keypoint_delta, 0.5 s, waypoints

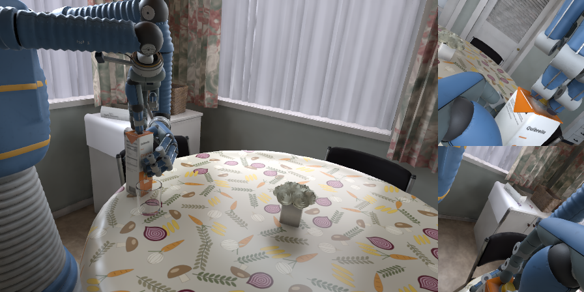R -247 282 957, -1 100 4, -24 -4 97, 16, tips 26 52 198, 42 92 200, 11 94 199, -19 69 90. L -250 408 952, -49 37 -79, -85 2 53, 60, tips 26 -29 198, 37 -116 200, 7 -115 200, -22 -114 193. Camera 1282, 2 34 94, 100 -6 0

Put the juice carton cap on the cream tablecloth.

R500493500497500515504501486t502514496i499493498m500494498r500500500 L500499499513501493488502509t503462491i500521496m500509498r501505499
